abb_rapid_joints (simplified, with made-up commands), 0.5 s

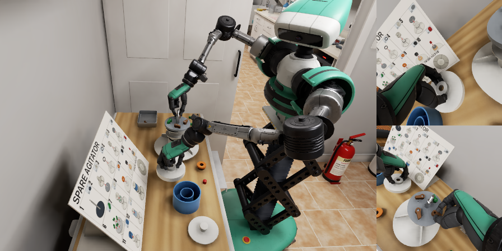R joints 117 35 -121 107 73 -39 71, 506 -19 180, -7 19 -98, 96 29 -1, 0, tips 15 36 124, 16 58 125, 7 44 67, -10 41 59, -22 41 54. L joints 98 55 -114 105 49 -51 70, 540 215 87, 1 1 -100, -100 0 -1, 30, tips 15 -23 125, 24 -68 125, 6 -68 125, -10 -43 56, -22 -42 51. Torso joints 322. Base. Camera 570 923 751, -10 -83 -56, -99 8 6
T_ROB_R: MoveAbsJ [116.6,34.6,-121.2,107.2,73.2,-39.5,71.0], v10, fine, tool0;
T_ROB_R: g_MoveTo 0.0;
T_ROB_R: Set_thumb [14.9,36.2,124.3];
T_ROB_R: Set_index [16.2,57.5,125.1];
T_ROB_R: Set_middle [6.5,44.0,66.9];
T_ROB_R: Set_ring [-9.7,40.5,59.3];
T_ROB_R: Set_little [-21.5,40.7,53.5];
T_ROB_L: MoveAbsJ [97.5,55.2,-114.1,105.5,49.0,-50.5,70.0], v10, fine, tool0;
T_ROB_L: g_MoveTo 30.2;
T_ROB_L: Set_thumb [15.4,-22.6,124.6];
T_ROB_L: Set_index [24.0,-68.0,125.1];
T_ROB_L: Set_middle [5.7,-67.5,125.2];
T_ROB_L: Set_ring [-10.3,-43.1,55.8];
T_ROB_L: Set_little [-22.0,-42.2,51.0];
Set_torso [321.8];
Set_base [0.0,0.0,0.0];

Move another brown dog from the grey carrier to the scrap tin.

T_ROB_R: MoveAbsJ [117.2,34.7,-121.4,104.3,80.8,-36.2,59.4], v30, fine, tool0;
T_ROB_R: g_MoveTo 0.3;
T_ROB_R: Set_thumb [15.9,43.2,122.3];
T_ROB_R: Set_index [17.2,52.5,124.1];
T_ROB_R: Set_middle [6.6,44.1,66.1];
T_ROB_R: Set_ring [-9.8,41.1,58.6];
T_ROB_R: Set_little [-21.1,40.6,54.0];
T_ROB_L: MoveAbsJ [97.6,55.3,-114.1,105.6,49.0,-50.6,70.0], v10, fine, tool0;
T_ROB_L: g_MoveTo 15.6;
T_ROB_L: Set_thumb [17.4,-39.7,120.5];
T_ROB_L: Set_index [22.4,-56.3,121.7];
T_ROB_L: Set_middle [5.6,-62.1,123.1];
T_ROB_L: Set_ring [-10.5,-43.4,55.4];
T_ROB_L: Set_little [-21.3,-41.4,50.7];
